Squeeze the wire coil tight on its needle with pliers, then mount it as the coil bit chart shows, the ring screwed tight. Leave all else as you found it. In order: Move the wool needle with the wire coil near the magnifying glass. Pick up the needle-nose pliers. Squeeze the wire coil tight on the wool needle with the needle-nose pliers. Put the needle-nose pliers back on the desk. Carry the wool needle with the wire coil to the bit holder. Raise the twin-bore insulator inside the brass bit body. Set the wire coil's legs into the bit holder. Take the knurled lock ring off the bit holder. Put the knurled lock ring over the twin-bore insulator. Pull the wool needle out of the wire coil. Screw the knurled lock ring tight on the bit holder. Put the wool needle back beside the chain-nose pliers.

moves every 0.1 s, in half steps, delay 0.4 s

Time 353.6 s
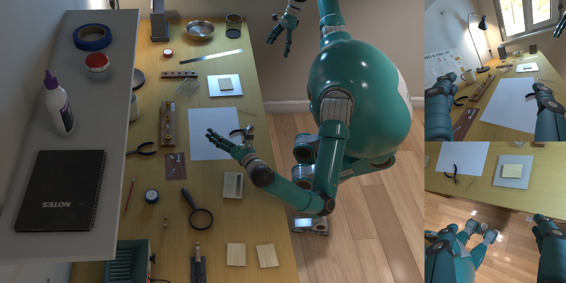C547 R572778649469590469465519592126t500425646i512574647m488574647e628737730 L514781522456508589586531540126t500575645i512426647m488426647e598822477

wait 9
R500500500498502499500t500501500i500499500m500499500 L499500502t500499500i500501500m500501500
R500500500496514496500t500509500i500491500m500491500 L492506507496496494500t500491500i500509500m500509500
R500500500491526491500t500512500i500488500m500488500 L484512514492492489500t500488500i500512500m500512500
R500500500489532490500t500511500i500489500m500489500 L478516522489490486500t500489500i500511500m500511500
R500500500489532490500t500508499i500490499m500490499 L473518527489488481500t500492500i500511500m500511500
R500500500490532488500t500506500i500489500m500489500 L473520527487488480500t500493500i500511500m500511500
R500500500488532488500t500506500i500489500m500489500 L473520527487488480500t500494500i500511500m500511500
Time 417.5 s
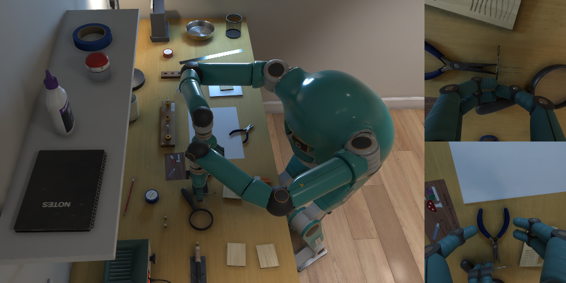C547 R496817519505600500600495503057t500462636i512536637m488537637e481770592 L489823486499600500510500401000t500508629i512495631m488495630e551774445

L499502502
hold
hold
hold
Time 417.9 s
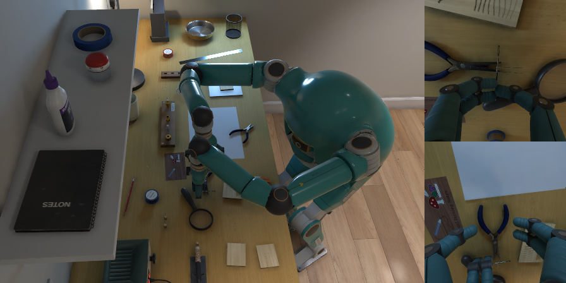C547 R496815517505600500600495503057t500462636i512536637m488537637e481769590 L488822488497600500505500400000t500508629i512495631m488495630e550773446

Rt500499501i500501501m500501501
Rt500495505i500504504m500504504
Rt500479510i500521510m500521510
Rt500469509i500532509m500531509
Rt500472505i500529505m500529505
hold
Rt500494499i500507499m500507499
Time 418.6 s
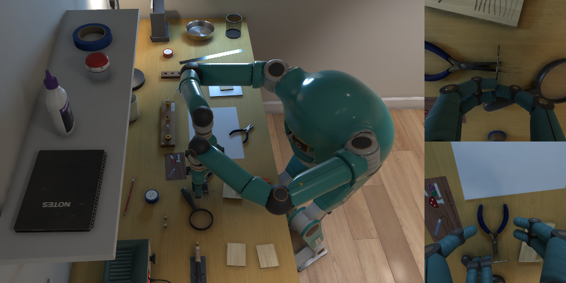C547 R496815517505600500600495503060t500461637i512538638m488538638e481769590 L488822488497600500505500400000t500508629i512495631m488495630e550774446

hold
Rt500497499
Rt500506499i500493500m500494500
Rt500512500i500488500m500488500
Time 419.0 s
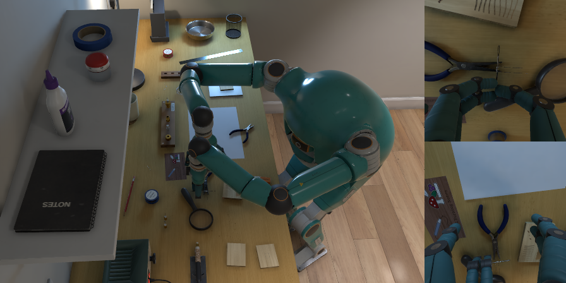C547 R496815517505600500600495503126t500428646i512572647m488572647e481769590 L488822488497600500505500400000t500508629i512495631m488495630e550774446

R500502500t500512500i500488500m500488500
Rt500509500i500489500m500489500
R499502502t500506500i500489500m500489500
Rt500506500i500488500m500489500
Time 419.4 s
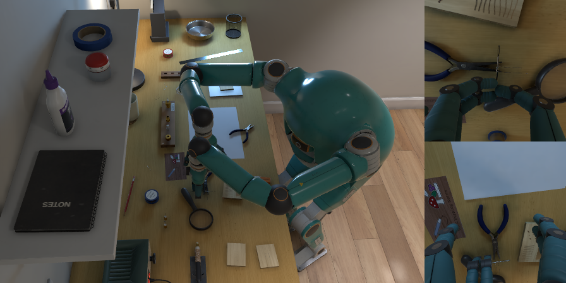C547 R496815517505600500600495503126t500427646i512572647m488572647e481769590 L488822488497600500505500400000t500508629i512495631m488495630e550774446

Rt500506500i500489500m500489500
R500502500t500506500i500495500m500496500
R500502500500498500500t500507500i500495500m500496500
Rt500508500m500496500
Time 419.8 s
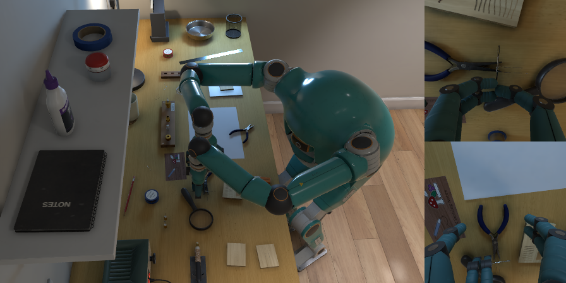C547 R496815517505600500600495503099t500441646i512556647m488557647e481769590 L488822488497600500505500400000t500508629i512495631m488495630e550774446

R498500499t500498500i500498500m500498500
Rt500502500i500495500m500495500
R500502500t500503500i500499500m500498500
R500502500
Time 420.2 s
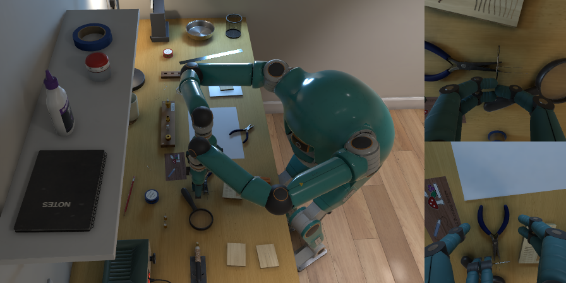C547 R495816517505600500600495503082t500448646i512547647m488548647e481769590 L488822488497600500505500400000t500508629i512495631m488495630e550774446

Rt500502500i500499500m500498500
Ri500501500m500500499
R499504502t500501500i500499500m500498500
R499508502i500501500m500501500
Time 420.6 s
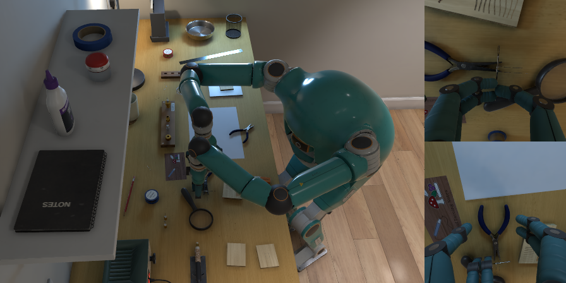C547 R495816517505600500600495504075t500451646i512543647m488544647e481769590 L488822488497600500505500400000t500508629i512495631m488495630e550774446

R500512500
R501514498 L500504500
R500516500 L501508503
R500514500 L501510503
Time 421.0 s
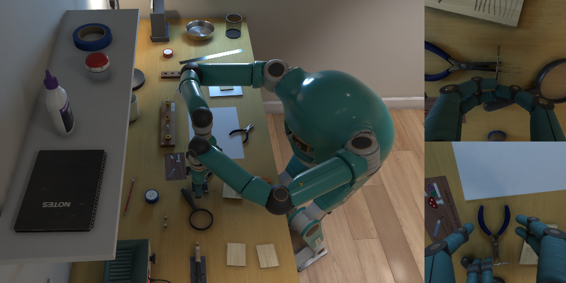C547 R495817518505600500600495504072t500454646i512543647m488543646e481770591 L488822488497600500505500400000t500508629i512495631m488495630e550774446

R500512500 L500510500
R500510500 L500508500i500504497m500503499
R500510500 L500506500499500502500
R500508500 L500506500
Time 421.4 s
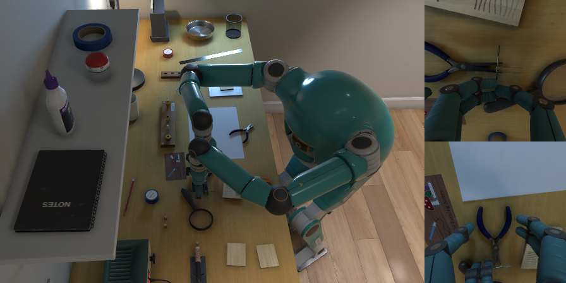C547 R495820517505600500600495504072t500454646i512544647m488543647e481771591 L488823489497600500505500400000t500508629i512495631m488495630e550774446

hold
R500502500
Rt500501499 L500502500
hold
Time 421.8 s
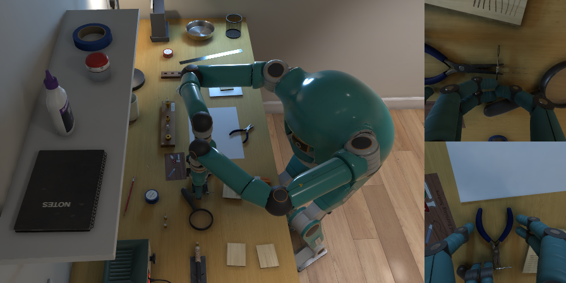C547 R495822517505600500600495504072t500454646i512544647m488544647e481772591 L488825489496600500505500400000t500508629i512495630m488495631e550775446

hold
hold
hold
hold
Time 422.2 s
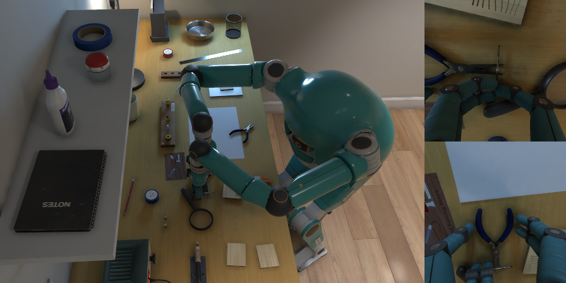C547 R495822517505600500600495504072t500455646i512544647m488544647e481772591 L488826489496600500505500400000t500508629i512495630m488495631e551775446

Ri500482500m500482500
Ri500484501m500484501
Rt500519501i500484501m500485501
Rt500523500i500485500m500485500
Ri500483499m500484499
Ri500481498m500483498
Rt500511499i499487498m501487498 Li500502499
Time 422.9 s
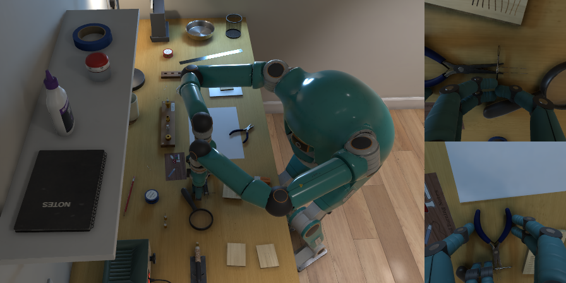C547 R495822517505600500600495504061t500455645i512534647m488533647e481772591 L488826489496600500505500400000t500508629i512495630m488495631e551775446

Ri499489498m501489498
Ri499490498m502491498
hold
hold
